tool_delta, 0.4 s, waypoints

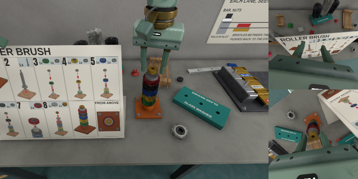R 55 214 297, -1 100 0, -97 -1 23, 44. L -316 113 262, 16 84 51, 96 0 -29, 55. Base. Head 0 46. Camera 417, 0 72 70, 100 0 0

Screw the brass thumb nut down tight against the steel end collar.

R500500500500500481484 L500500500 B500500500 E499500
